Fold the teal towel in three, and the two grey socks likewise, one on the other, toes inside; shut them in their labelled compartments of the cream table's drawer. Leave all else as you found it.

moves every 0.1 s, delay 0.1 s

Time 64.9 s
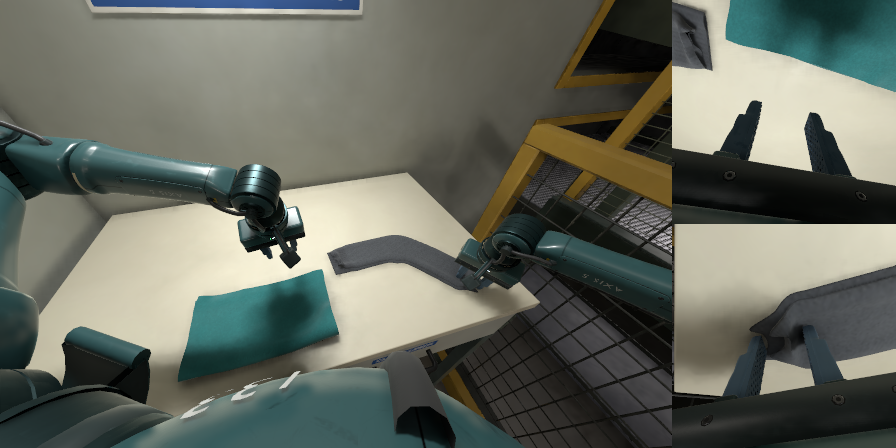C541 R586620333511596525422494562033e623556259 L470596336495595531406506467044e400528310 E515542

R496505503501500502490
R495505503501499503500
R496505502501500503490
R495505503
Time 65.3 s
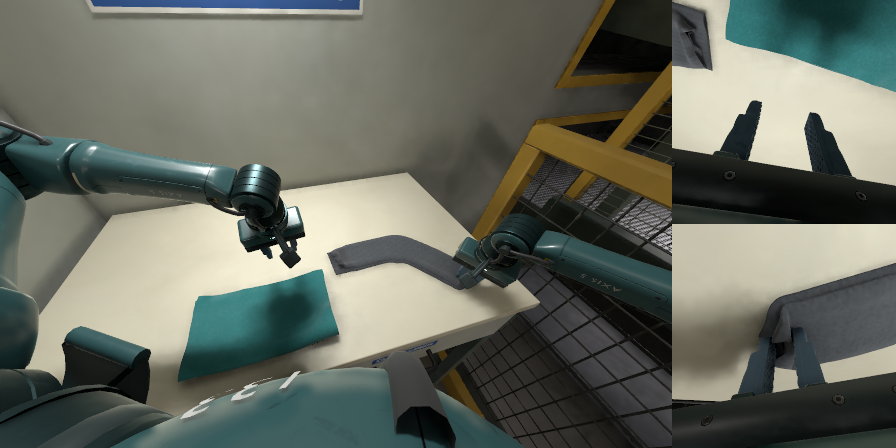C541 R583620334508596527422489561015e623556259 L470595336495595531406506467044e400528310 E515542

R496505502500500501495
R496505502500500501495
R497505502
hold
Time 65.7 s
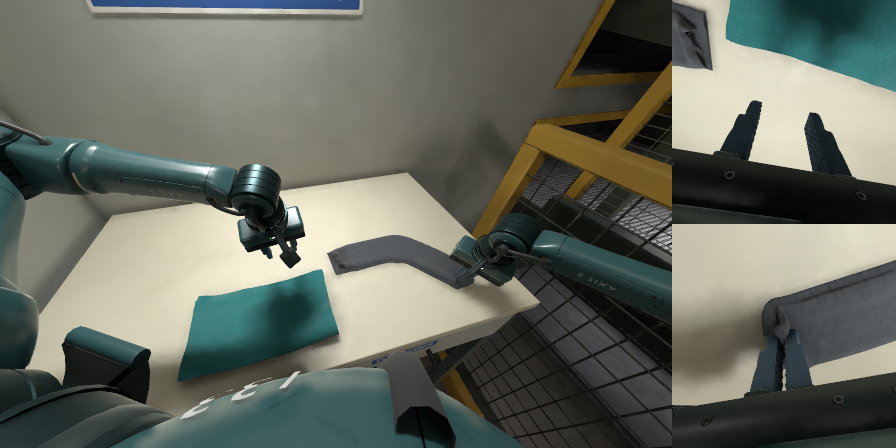C541 R582620336507596528422487562005e622557259 L470595336495595531406506467044e400528310 E515542

hold
R499505500
hold
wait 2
R495491503498496495500
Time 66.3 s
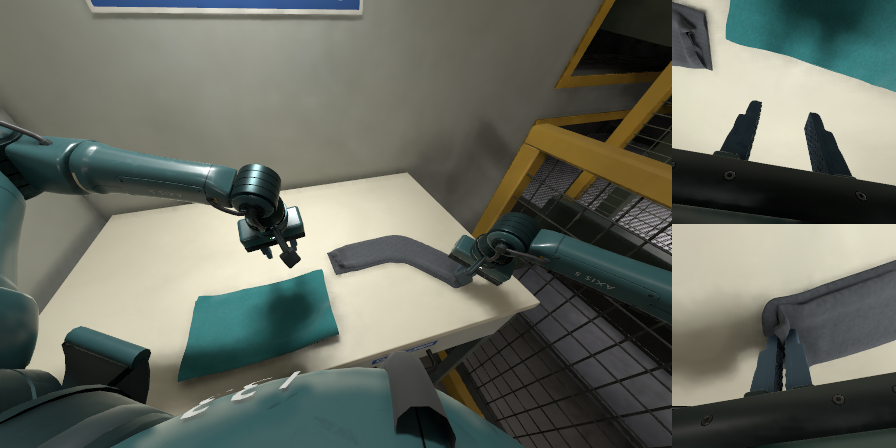C541 R581620336507596528422487562005e622557260 L470595336495595531406506467044e400528310 E515542

R490478507497493489500
R485468513496492486500
R482466515495491485500
R477470519495491485500
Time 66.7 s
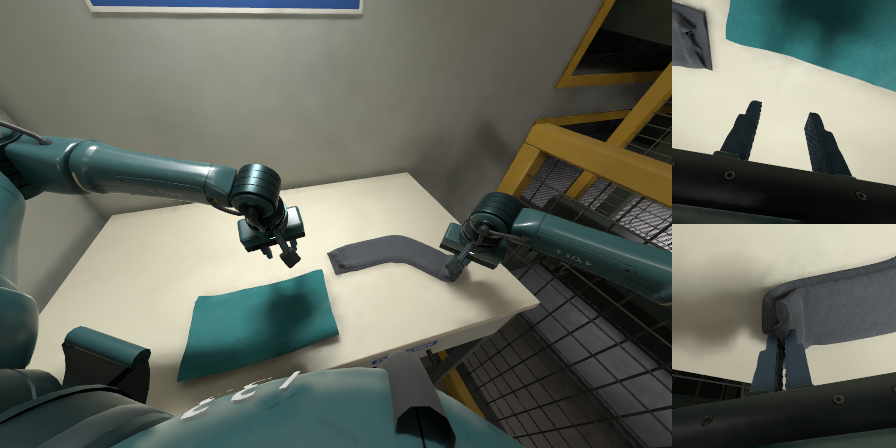C541 R577610339519595525416502554005e617553267 L470595336495595531406506467044e400528310 E515542

R472477523495491485500
R468484524494491485500
R465490522494491485500
R463498516494491485500
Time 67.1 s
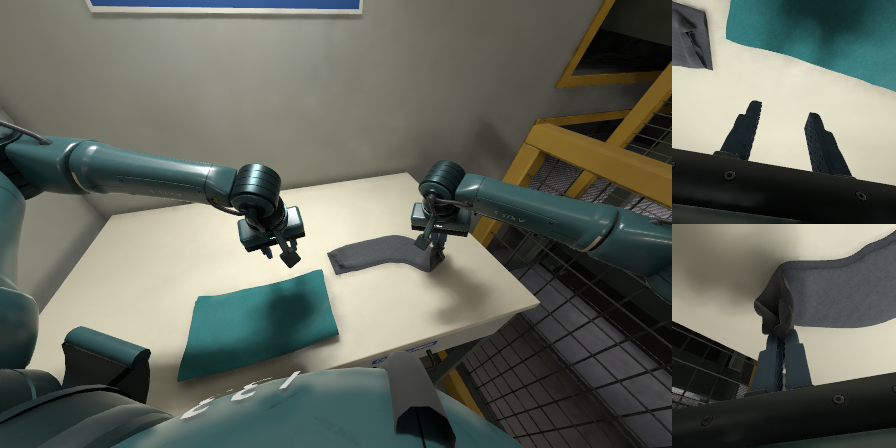C541 R564601349536591520413525542005e601547283 L470595336495595531406506467044e400528310 E515542

R463505512493492485500
R466513509493493486500
R471518507493493487500
R477523505493493488500
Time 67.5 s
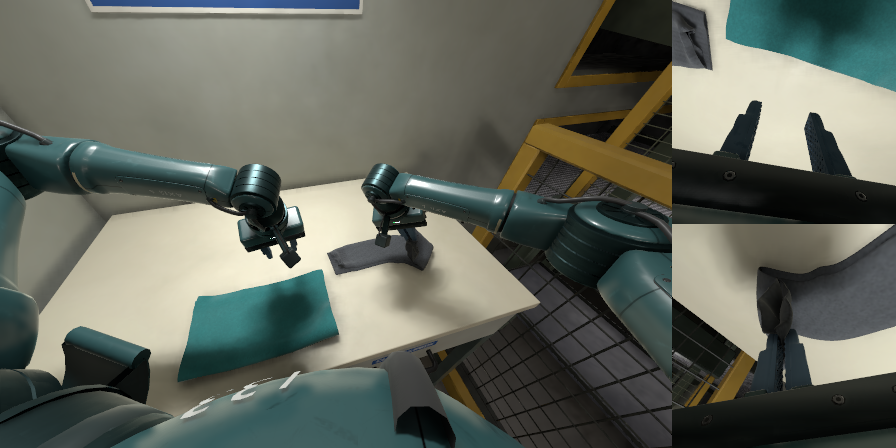C541 R549604354553583516417547528005e578546294 L470595336495595531406506467044e400528310 E515542

R483524503493493489500
R486524503493494490500
R489521503494495491500
R493513501497497494500
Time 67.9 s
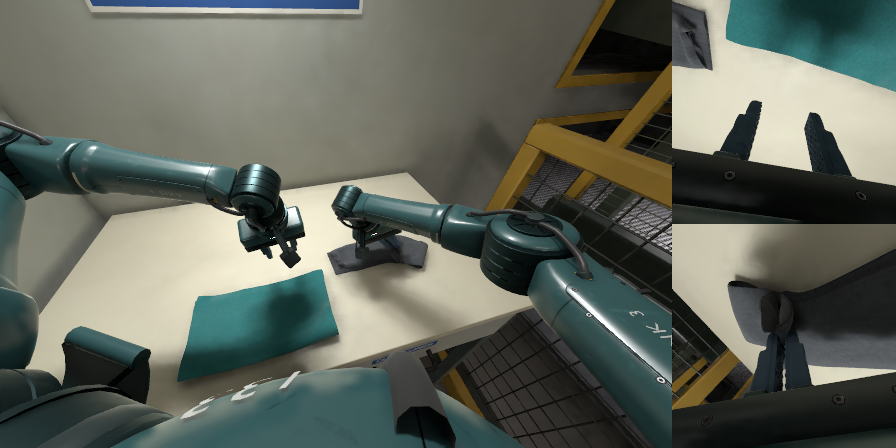C541 R542614355564575512424563515005e559551296 L470595336495595531406506467044e400528310 E515542

hold
hold
hold
hold
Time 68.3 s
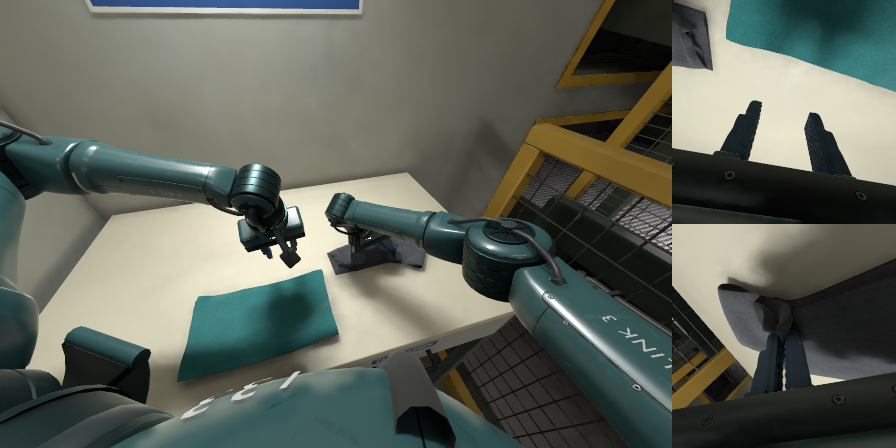C541 R541616355567573513426566513005e554554296 L470596336495595531406506467044e400528310 E515542

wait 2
R498498501500500502521
R494496502501500505527
R488493503502500509500
R483490503503500514519
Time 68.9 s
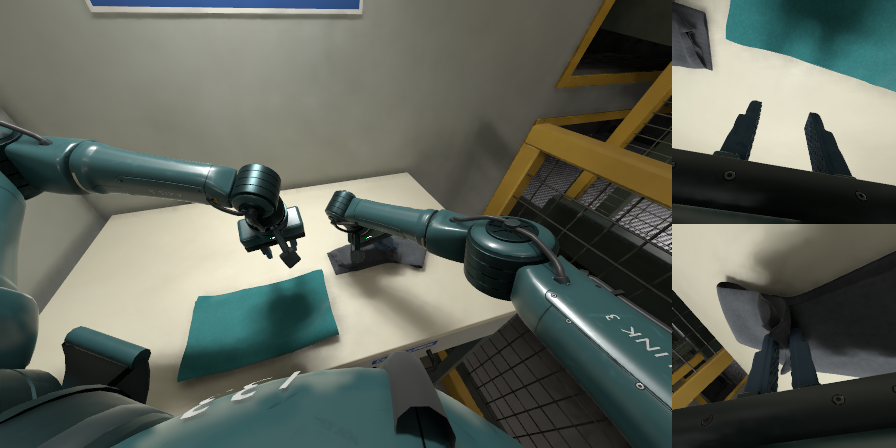C541 R540615356564575513423563513017e554553296 L470596336495595531406506467044e400528310 E515542

R481484503503500517500
R484479504504500518504
R493470503504501520500
R505463504505502520500
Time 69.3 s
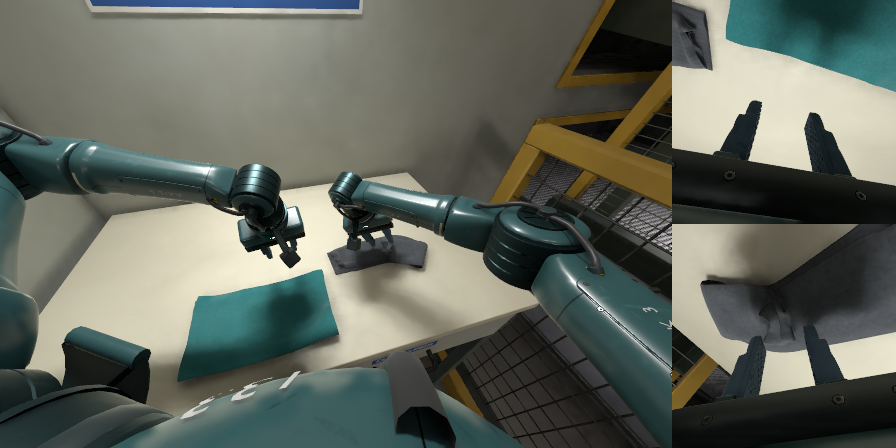C541 R533609357546587517411543516039e562548297 L470596336495595531406506467044e400528310 E515542

R521465511508507518500
R533473519509511514500e537495492
R540480525509514511500 Le501497500
R543484527509515509500 L501500501
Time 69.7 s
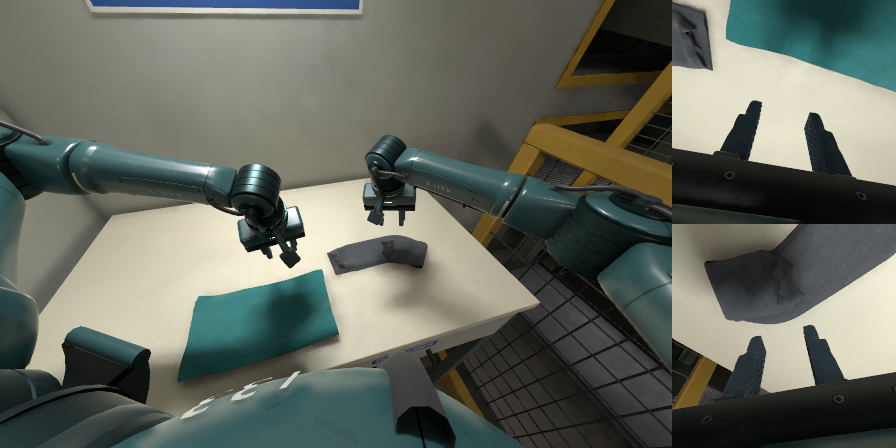C541 R540595362524594524405517527039e579543294 L470595336495595531406506467044e400528310 E515542

R545486527509514507500 L509503503
R545489525507512506500 L518506506
R543493522505507504500 L531510511
R541495518503503501500 L542514515
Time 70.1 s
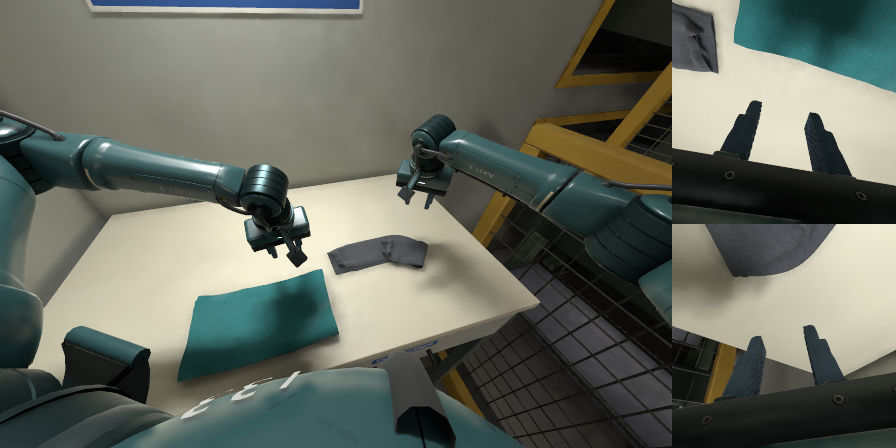C541 R558589373519593531412502547039e588542291 L474596337495595531406506467044e404527313 E515542

R539497516 L547516516
R536498514 L547515516500500500500e549504520
R529498512 L540512514
R522498509 L531509511
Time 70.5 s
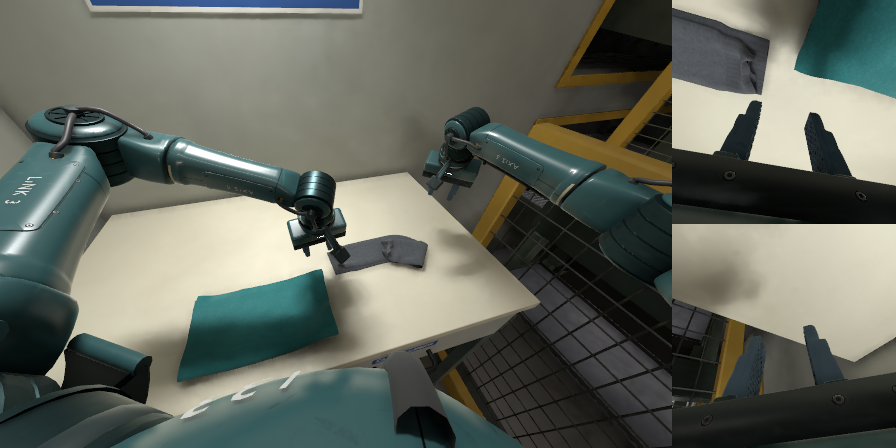C541 R575587379518593533413500549039e590541290 L492603344495595531406506467044e423529323 E515542

R512499505 L517505506
R504500502
L500500500
hold
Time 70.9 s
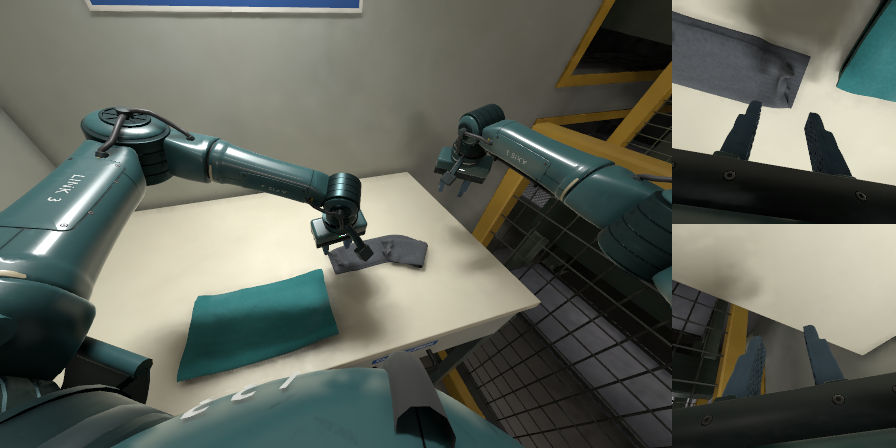C541 R581586382518593533413500549039e589540291 L500605347494595531406505466044e432530325 E515542

hold
hold
L500512502500500500503
L500523504
L500529504
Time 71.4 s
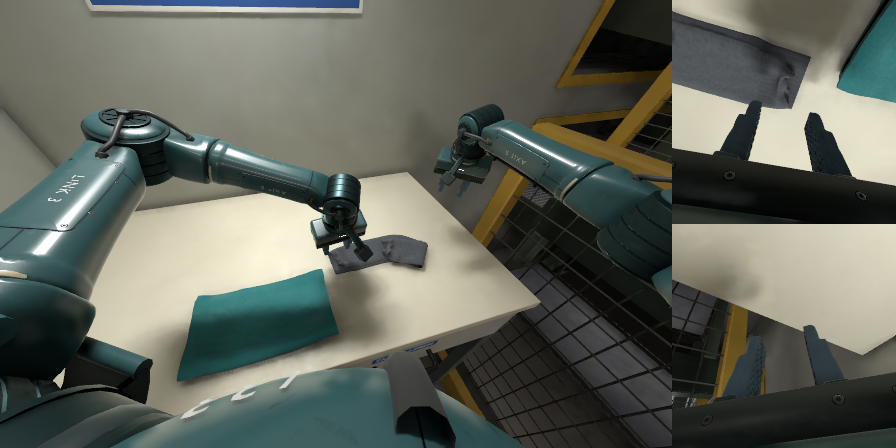C541 R581586382518593533413500549039e589540291 L501607347495595531406506467046e432531325 E515542

L500528504
L500523502
L500516501
L500509500
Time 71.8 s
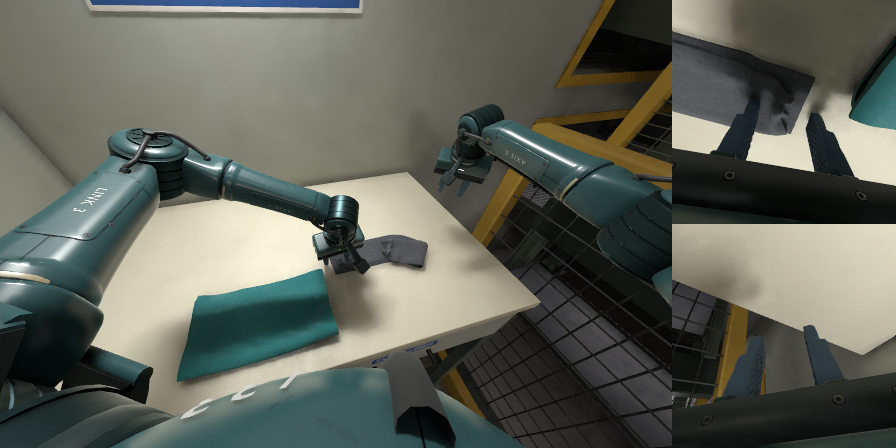C541 R581586382518593533413500549039e589540291 L501618348495595531406506467047e434538326 E515542

hold
hold
hold
L502506500499500499490
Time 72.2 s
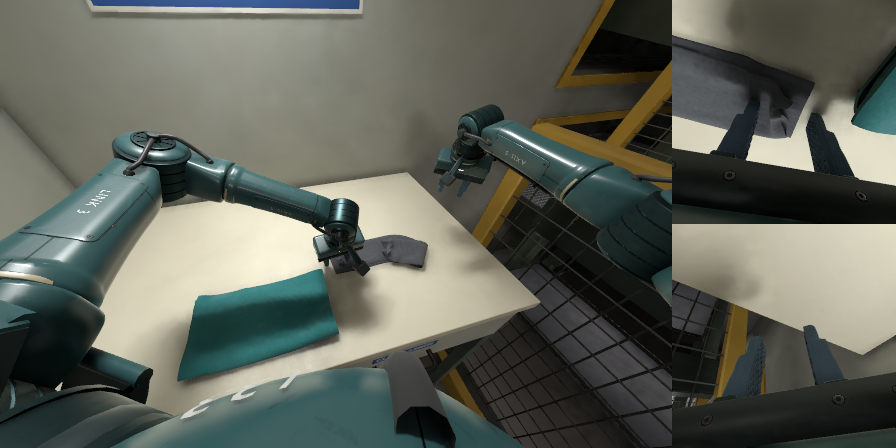C541 R581586382518593533413500549039e589540291 L501619349495595532406506467047e435538326 E515542

L504506501500500499481
L506506502500500498500
L505506502500500498485
L504505502500500497500
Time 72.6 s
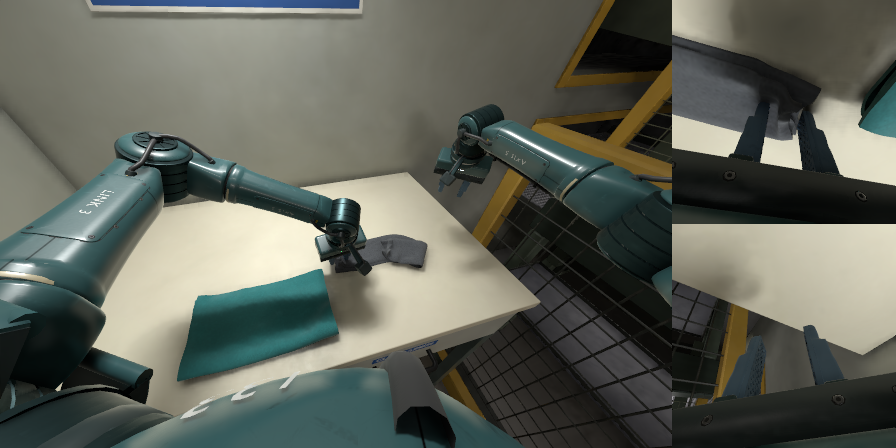C541 R581586382518593533413500549039e589540291 L502619349496595532406507467029e435539326 E515542

L503505501500500498490
L504505501500500498500
L504505501500500499494
L505505502500500500494
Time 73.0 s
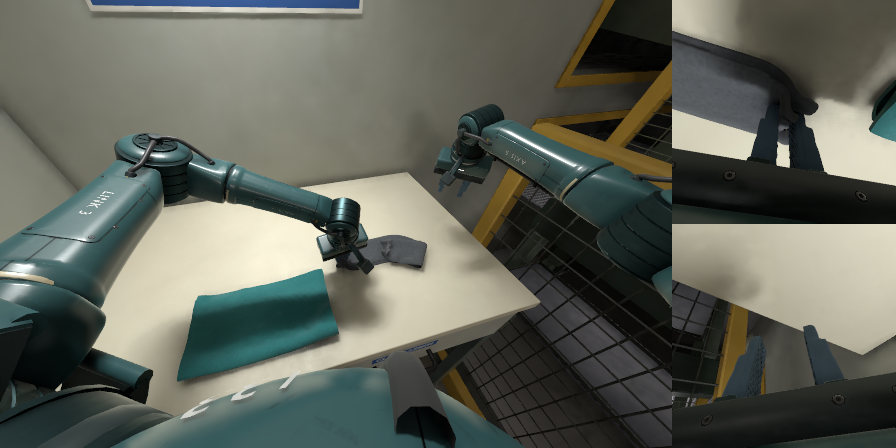C541 R581586382518593533413500549039e589540291 L504619350500594533406512467011e435539326 E515542

L504505501
hold
L501505500
L500505500499500500490
